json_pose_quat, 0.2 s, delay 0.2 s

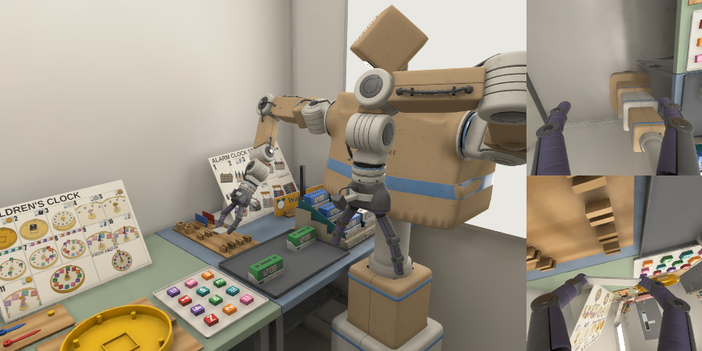R 301 -456 89, 69 7 -72, 11 97 19, 75, tips 0 -48 146, 0 44 146. L 367 180 273, 0 0 -100, 0 -100 0, 126, tips 0 75 146, 0 -74 147. Base. Camera 926 601 636, -58 -76 -29, -79 61 -3
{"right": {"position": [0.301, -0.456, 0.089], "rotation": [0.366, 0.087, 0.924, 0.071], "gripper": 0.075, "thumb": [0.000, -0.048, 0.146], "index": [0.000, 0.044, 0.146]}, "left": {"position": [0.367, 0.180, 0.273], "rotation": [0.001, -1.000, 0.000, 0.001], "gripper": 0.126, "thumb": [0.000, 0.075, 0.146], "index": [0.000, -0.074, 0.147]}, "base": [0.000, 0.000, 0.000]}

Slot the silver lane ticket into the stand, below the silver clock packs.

{"right": {"position": [0.303, -0.456, 0.090], "rotation": [0.335, 0.325, 0.869, 0.165], "gripper": 0.060, "thumb": [0.000, -0.040, 0.145], "index": [0.000, 0.030, 0.145]}}
